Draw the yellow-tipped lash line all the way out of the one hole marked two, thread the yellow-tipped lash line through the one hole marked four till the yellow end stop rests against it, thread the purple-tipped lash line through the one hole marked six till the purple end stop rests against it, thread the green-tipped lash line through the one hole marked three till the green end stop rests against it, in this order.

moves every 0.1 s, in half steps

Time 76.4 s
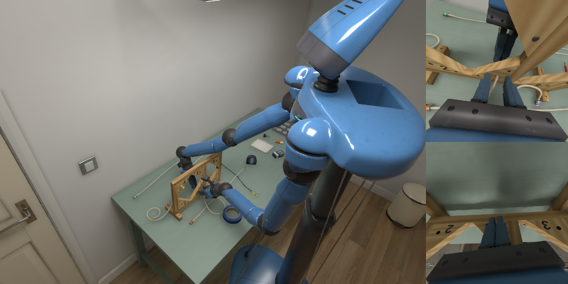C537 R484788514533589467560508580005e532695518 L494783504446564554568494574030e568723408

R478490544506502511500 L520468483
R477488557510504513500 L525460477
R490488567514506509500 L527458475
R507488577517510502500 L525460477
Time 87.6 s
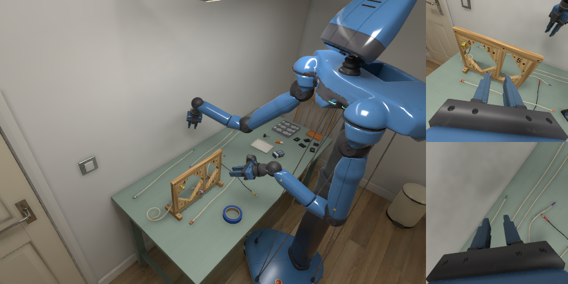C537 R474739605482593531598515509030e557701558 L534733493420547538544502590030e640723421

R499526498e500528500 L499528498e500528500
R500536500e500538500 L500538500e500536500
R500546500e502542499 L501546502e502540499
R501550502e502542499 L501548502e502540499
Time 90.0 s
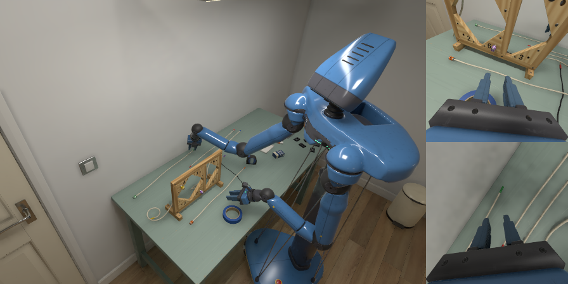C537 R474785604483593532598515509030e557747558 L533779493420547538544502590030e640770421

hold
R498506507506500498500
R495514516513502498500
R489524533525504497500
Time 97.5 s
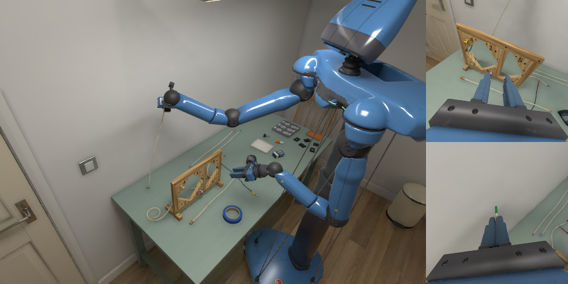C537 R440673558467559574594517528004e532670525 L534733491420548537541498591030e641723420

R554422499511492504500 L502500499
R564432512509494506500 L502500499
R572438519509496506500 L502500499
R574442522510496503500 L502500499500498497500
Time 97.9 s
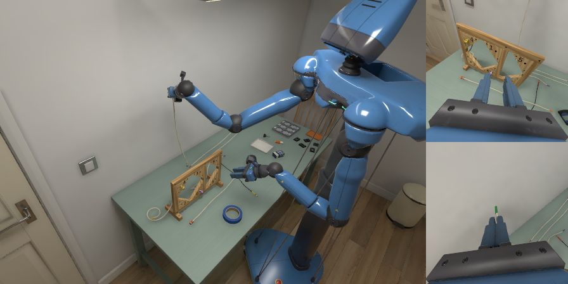C537 R454657559460553575592520534004e536679524 L535733491420548537541498591030e642723419

R575444524510496503500
R576444526510496503500 L502498499
R575446527510496503500 L502500499
R571448525508496504500 L502500499502500499500
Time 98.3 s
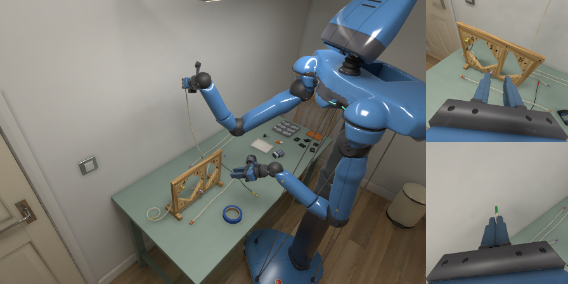C537 R470644564456546577590519540004e540684525 L535733490421549537541497591030e642723419

R566452521508496504500 L500500497
R548464517507498502500 L502500496
R528478511504498502500
R515490506
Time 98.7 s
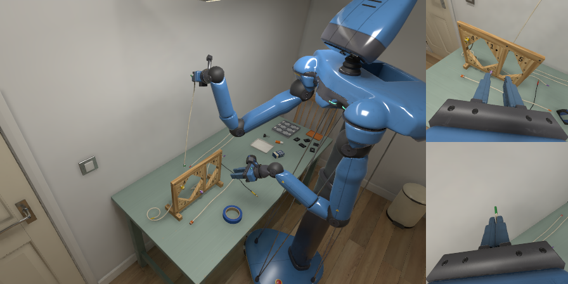C537 R481637568453542577588520543004e540685526 L535733490421549537541497591030e642723419

hold
R498500501
hold
hold
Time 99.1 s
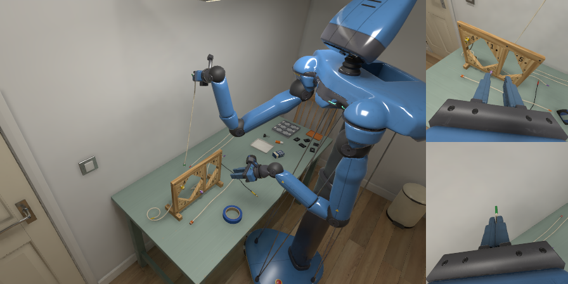C537 R481636568453542577588520543004e540685526 L535733490421549537541497591030e642723419

hold
L502500499
hold
hold
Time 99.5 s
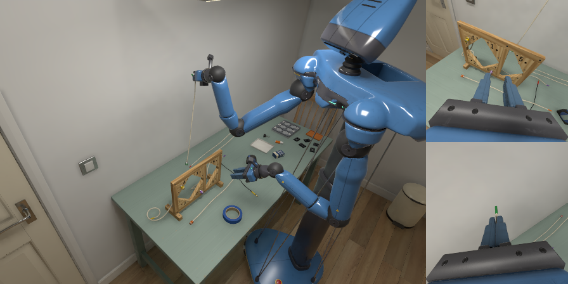C537 R481636568452542577588520543004e540685526 L535733490421549537541497591030e642723419

hold
hold
B500501498
B501504492
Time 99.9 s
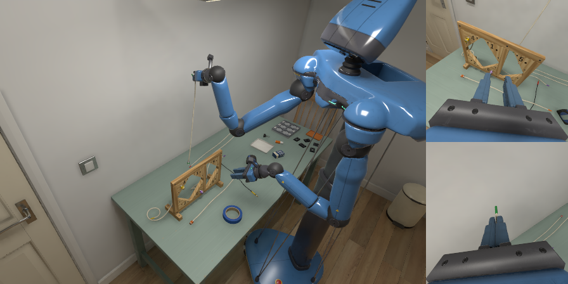C537 R481636568453542578588520543004e540685527 L535733490421549537541497591030e642723419

B502507485
B502510477
B502513470
B503517463
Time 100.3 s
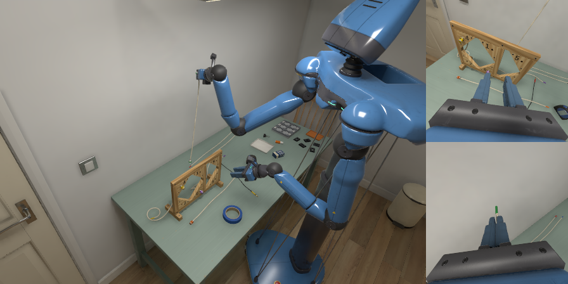C537 R487636575458542581591520537004e543685529 L535733493424549542547497588030e638723415

B505519457
B505522450
L499500498 B506524445
B506527440
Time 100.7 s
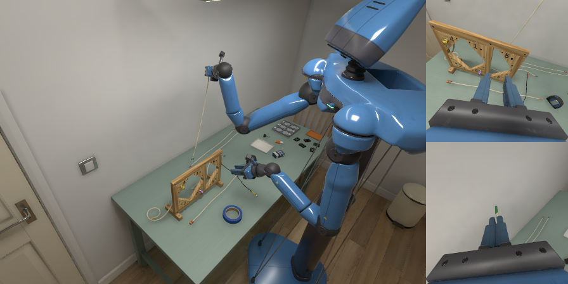C537 R501636587470542586595520523004e550685534 L537733499431549553559497580030e626723407

B507529434
B507531430
B508532426
B509533423
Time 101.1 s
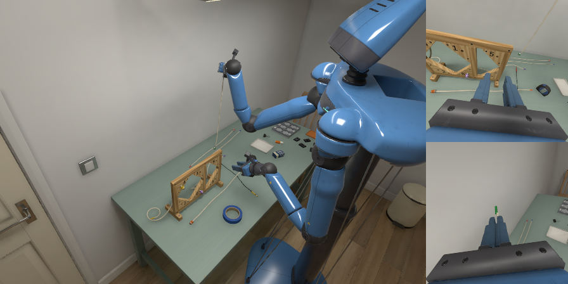C537 R521636599487542590598520505004e560685538 L540733506442549565573497568030e608723398

B509535421
B509536419
B510536418
B510536417
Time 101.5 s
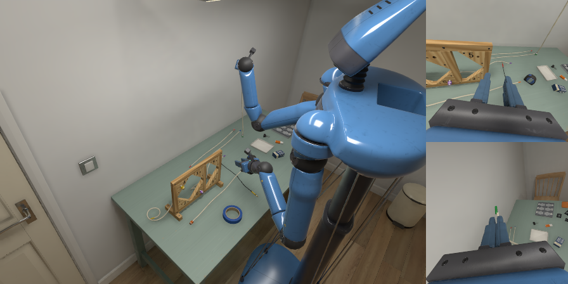C537 R554636610512542590596520478004e573685541 L546733515462549578589497545030e585723393

B509536417
B509535418
B509535420
B509534422
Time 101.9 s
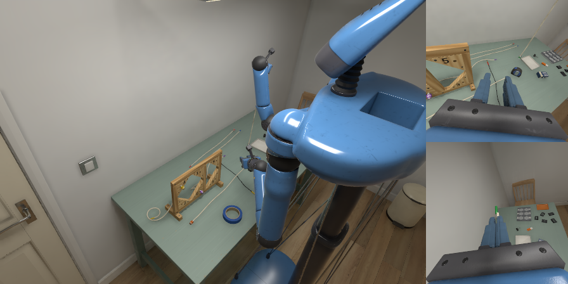C537 R585636612534542584587520455004e587685540 L554733522483549586598497522030e561723394

B508533425
B508531429
B507530432
B507528437
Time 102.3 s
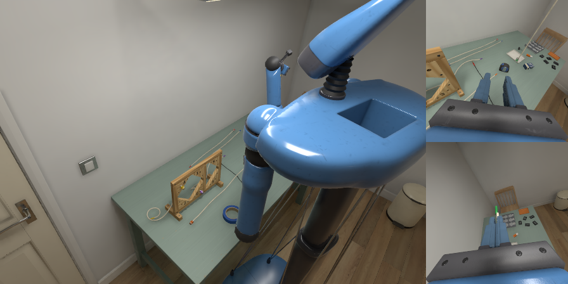C537 R612636607552542575575520437004e598685537 L562733526502549587600497500030e541723400

B506525442
B505522448
B504520453
B504518460
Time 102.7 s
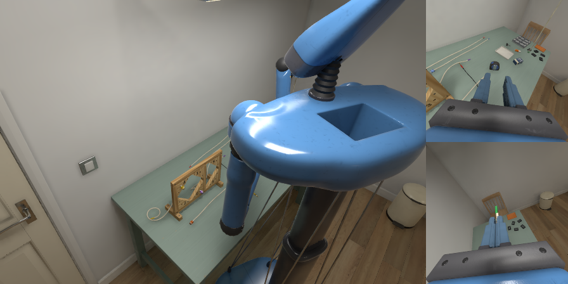C537 R632636600563542565564520425004e606685533 L569733528516549586599497483030e528723407

B503515467
B503512473
B502509480
B501505488
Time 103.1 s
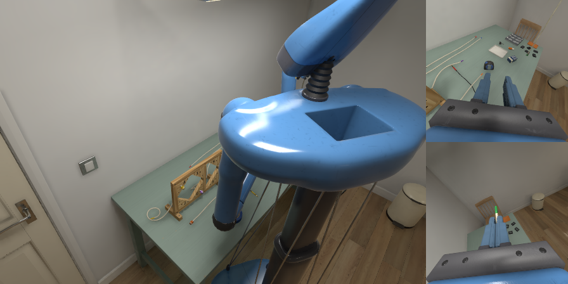C537 R641636595569542560557520420004e610685530 L572733529524549584597497475030e521723412

hold
hold
hold
hold
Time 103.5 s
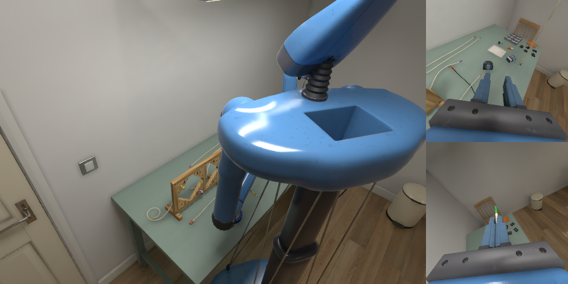C537 R643636595569542559556520420004e610685530 L573733529524549584597497474030e520723412

hold
hold
hold
hold
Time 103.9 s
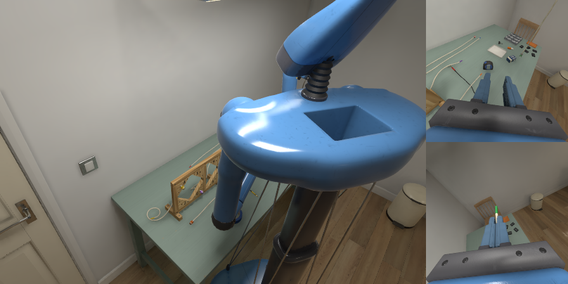C537 R642636595569542559556520420004e610685530 L573733529524549584597497474030e520723412

hold
hold
hold
hold
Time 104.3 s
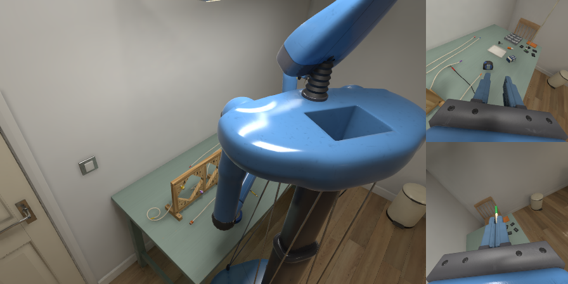C537 R643636595569542559556520420004e610685530 L573733529524549584597497474030e520723412

hold
hold
hold
hold
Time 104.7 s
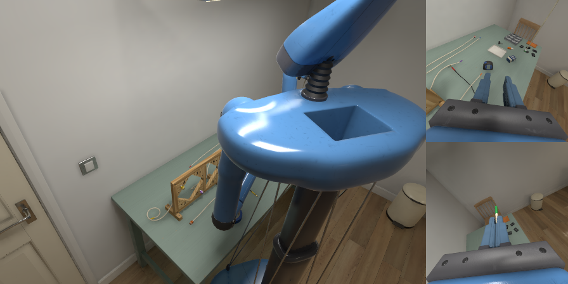C537 R642636595569542559556520420004e610685530 L573733529524549584597497474030e520723412

hold
hold
hold
hold
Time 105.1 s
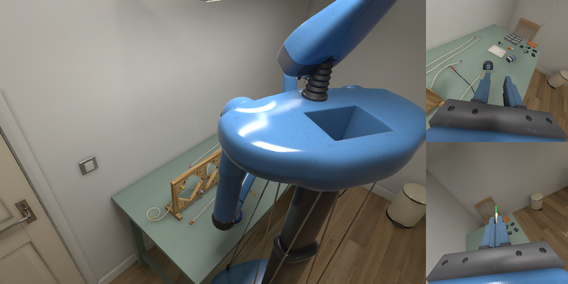C537 R642636595569542559556520420004e610685530 L573733529524549584597497474030e520723412

hold
hold
hold
hold
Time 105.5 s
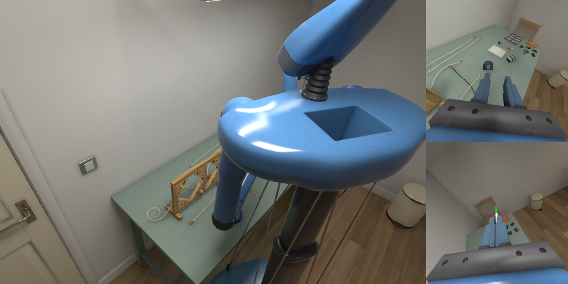C537 R642636595569542559556520420004e610685530 L573733529524549584597497474030e520723412

hold
hold
hold
hold
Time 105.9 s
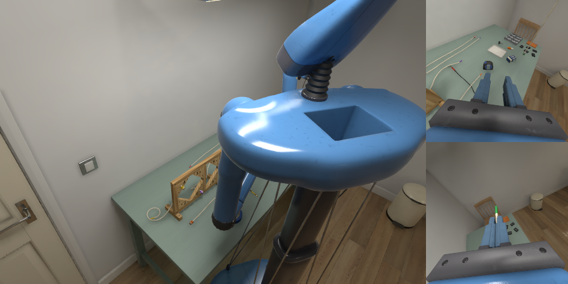C537 R642636595569542559556520420004e610685530 L573733529524549584597497474030e520723412

hold
hold
hold
hold
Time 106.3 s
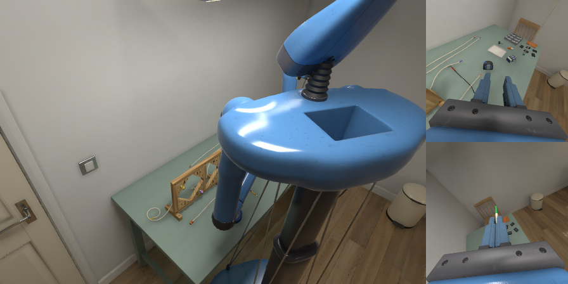C537 R642636595569542559556520420004e610685530 L573733529524549584597497474030e520723412

hold
hold
hold
hold
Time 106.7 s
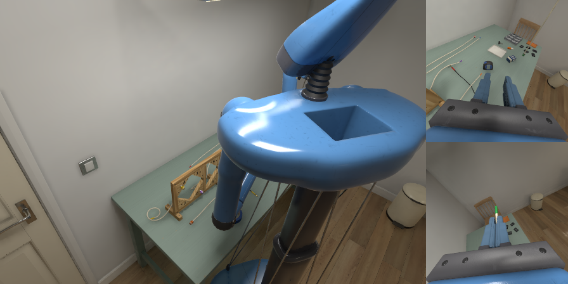C537 R642636595569542559556520420004e610685530 L573733529524549584597497474030e520723412

hold
hold
hold
hold
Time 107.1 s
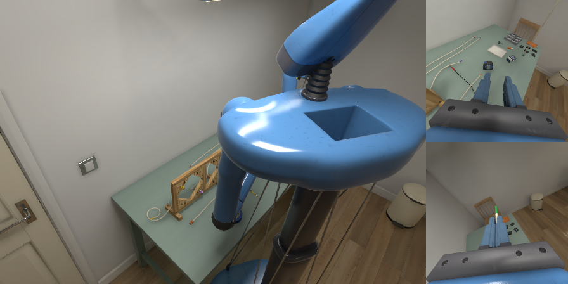C537 R642636595569542559556520420004e610685530 L573733529524549584597497474030e520723412

hold
hold
hold
hold
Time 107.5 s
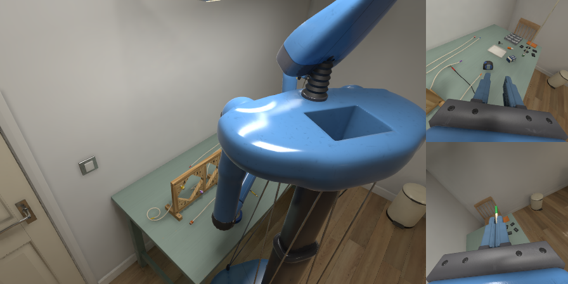C537 R642636595569542559556520420004e610685530 L573733529524549584597497474030e520723412

hold
hold
hold
hold
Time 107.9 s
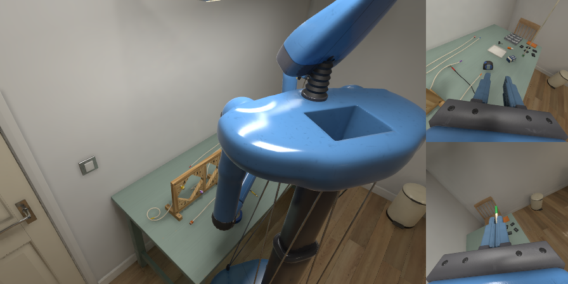C537 R642636595569542559556520420004e610685530 L573733529524549584597497474030e520723412

hold
hold
hold
hold
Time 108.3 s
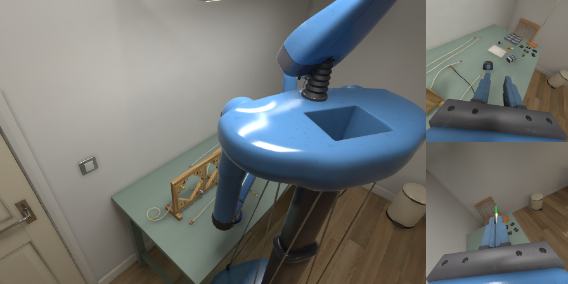C537 R642636595569542559556520420004e610685530 L573733529524549584597497474030e520723412

hold
hold
hold
hold
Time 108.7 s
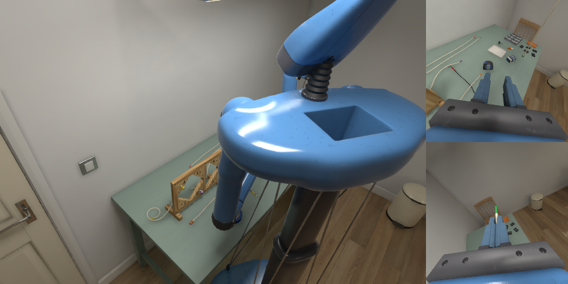C537 R642636595569542559556520420004e610685530 L573733529524549584597497474030e520723412

hold
R488502494501498502500 L492502493496496495500
R475504486502494503500 L483506488493492490500
R451506474505488504500 L471514477490486483500
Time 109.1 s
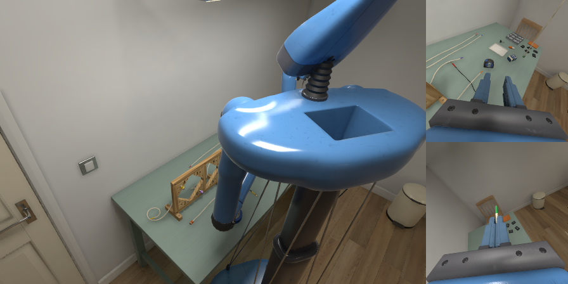C537 R639637593567542562559522422004e609686529 L571734527523551583597491478030e520722411

R427510462509482506500 L458518467484480475500
R410512452510476507500 L446522458479474468500
R400514450512474509500 L441526454478470467500
R398514446510474510500 L437528452477466465500
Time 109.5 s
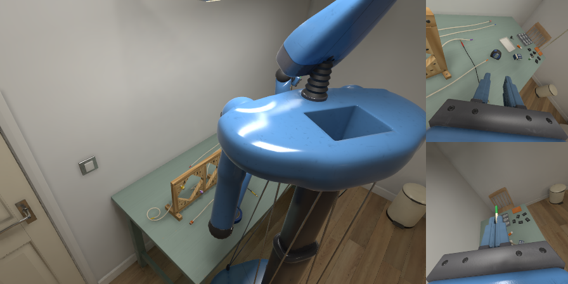C537 R621640584554540574569530434004e600693520 L561739519520557579595469498030e517720401

R398514446508474511500 L436528450475464463500
R399516448510474510500 L436530450477462465500
R399516448510474510500 L436530450478462467500
R398514446508474511500 L436530450478460467500
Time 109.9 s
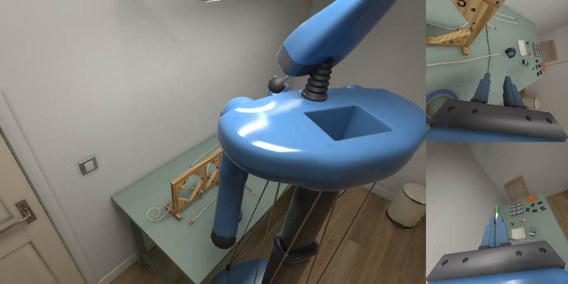C537 R596643571532537587578542454004e591699507 L544746507515567573576445535030e519715388

R398514444508474511500 L436528450478458467500
R398516444508474511500 L435530449477458469500
R399516445506472511500 L435530449479458471500
R401516444501472512500 L437528452481456472500
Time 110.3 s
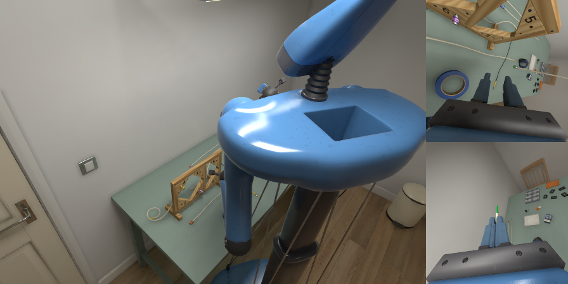C537 R573647558511534593582550472004e585704492 L530753496510575565545438564030e532711379

R403518443498470511500 L439526455484458475500
R408518446497470512500 L446526458484462479500
R413518447494470512500 L454522465487466482500
R416518448491470512500 L467516475490476487500
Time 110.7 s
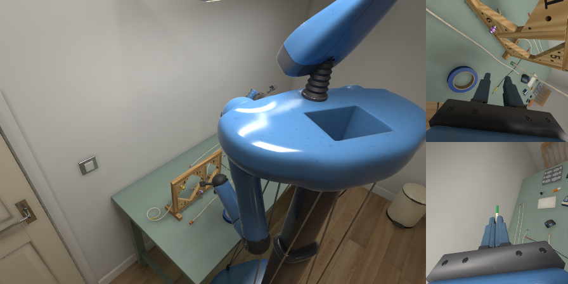C537 R553651545487537592581557489004e582706483 L519758487505580560515440579030e548708379

R419518448488468511500 L479510486494484492500
R421520447486464511500 L490504493
R421522444482460513500 L498500497499498498500
R421524444481458514500
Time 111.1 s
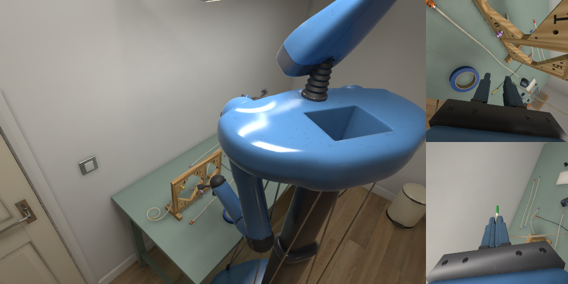C537 R538655535463543582578563502004e581706478 L517759486505581558509442581030e552708381

R424524444484456515500
R427528445485454514500
R435534449488456511500
R454546462497464502500
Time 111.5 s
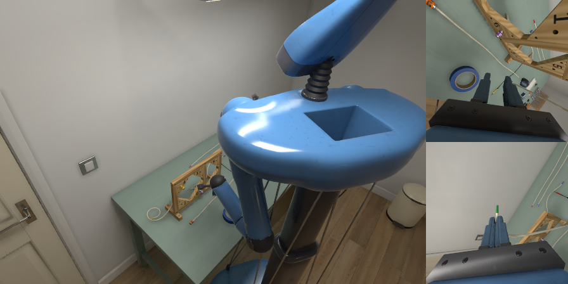C537 R520662521433546558567571521004e585709477 L517759486505581558509442581030e552708381

R473554473504470492500
R490560483508474484500 L500500500
R500564490512478479500
R506566491513480480500
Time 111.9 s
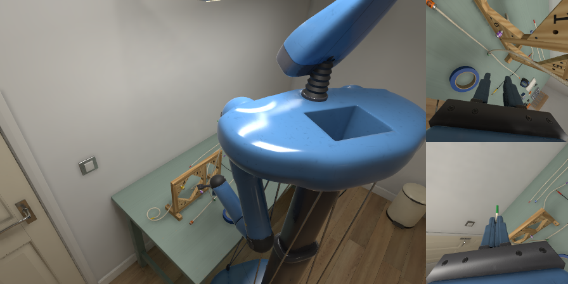C537 R518676518429552548570560538004e595715474 L517759486505581558509442581030e552708381

R509564488511480482500
R517568482509482486500
R528574477508484491500
R542582469508486497500
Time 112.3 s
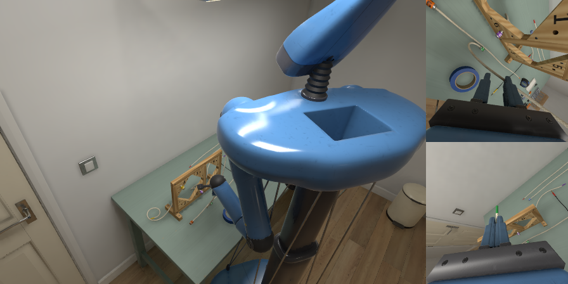C537 R523692513428555543569550552004e609721468 L517759486505581558509442581030e552708381

R551588462508488501500
R555592459508488501500
R556594461508488501500
R549598466510488500500
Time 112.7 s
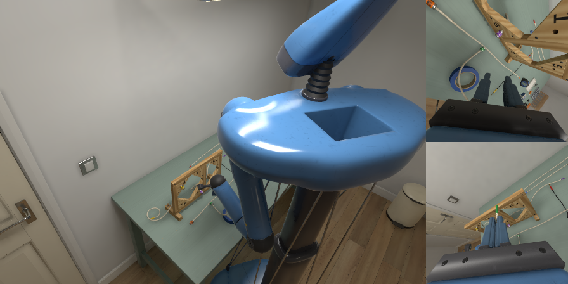C537 R535713505424552539564547561004e638724455 L517759486505581558509442581030e552708381

R543604473510490497500 L498500501
R531608485512492493500 L498504511503496498500
R521612494514492489500 L499510523508492491500
R511616504515494486500 L502520543517488482500
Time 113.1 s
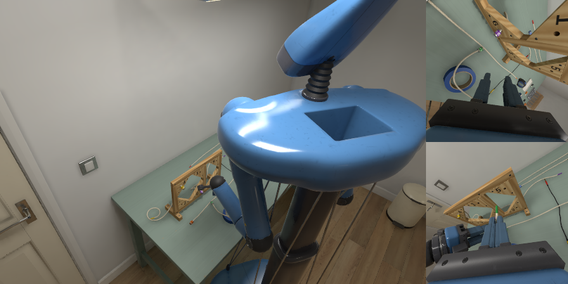C537 R541737502425552540562537569004e657719447 L518760489506578562503438578030e551709382

R499618516515496484500 L505530564524482472500
R487616527514498479500 L505536581530480463500
R478612534515500476500 L503540588535478457500
R473608537514500475500 L497538577533482453500
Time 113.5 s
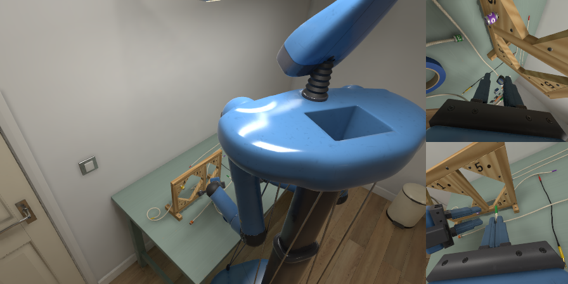C537 R538763508433558545565518574004e652721449 L519769507515559580472425560030e547714390

R473602537512500476500 L491530559529488456500
R476586535510502480500 L489518538523492468500
R480568530510502483500 L492510523514494479500
R481546524506500488500 L497504510
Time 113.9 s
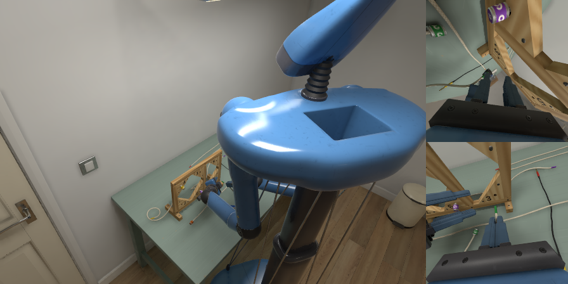C537 R532781516442564550567503574004e639723455 L516773514522542588453426547030e545719400

R479530523504500492500
R479514523 L502500499
R482504519
R488500511
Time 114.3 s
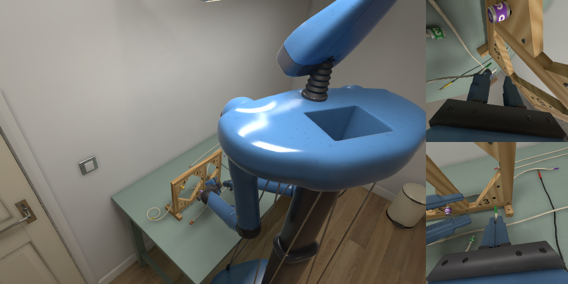C537 R528784520443565551567500574004e632724458 L516773514522542588453426547030e545719401

R497498502
hold
hold
hold
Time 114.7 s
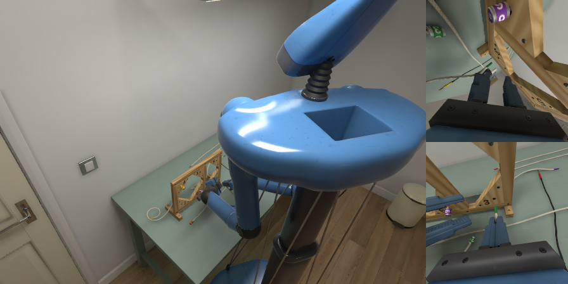C537 R528783520443564551567500574004e631724458 L517773514522542588453426547030e545719401

hold
hold
L501502502
hold
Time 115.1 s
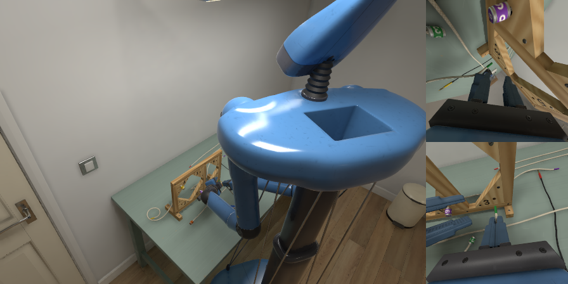C537 R528783520443564551567500574004e631724458 L517773515522542588453426547030e545719401

R500500500
hold
hold
R509492496
R520482490
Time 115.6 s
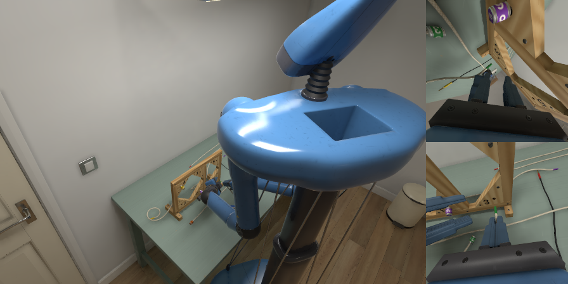C537 R529782520443565551567500574004e632724458 L517773515522542588453426547030e545719401

R532466486502502503500
R541446485502504506500
R540424487502508513500
R537406493503512518500
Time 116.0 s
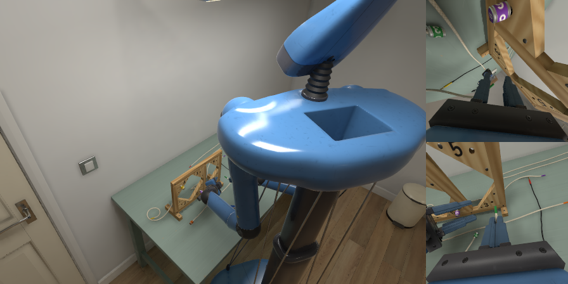C537 R538769517441560555570504571004e643723453 L517773515522542588453426547030e545719401

R535398497503512520500
R532396499504512522500
R531396502504512522500
R532396506504512522500
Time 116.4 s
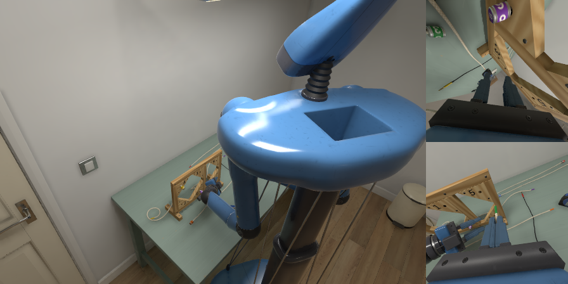C537 R544749516438550560574513566004e654720448 L517773515522542588453426547030e545719401

R536398515502514519500
R537402527498516514500
R541410542496518508500
R543416558494520502500
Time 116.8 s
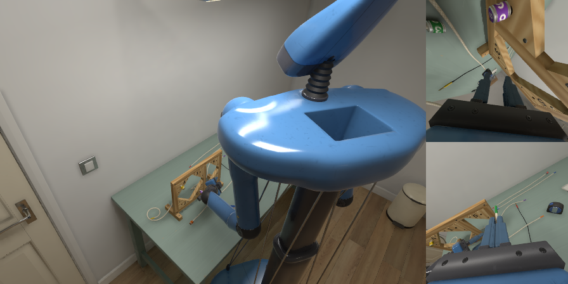C537 R554725523441545567580523555004e655719444 L517773515522542588453426547030e545719401

R544426572490522497500
R546436583487524492500
R548446591488524487500
R550450595487526482500
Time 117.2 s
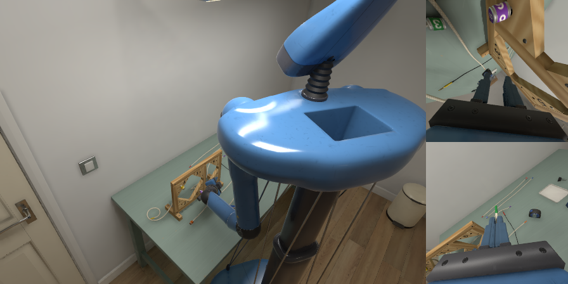C537 R563713539454553571589522541004e639723450 L517773514522542588453426547030e545719401

R550452595487528482500
R551452592488528484500
R550460585489526486500
R548476571490524487500
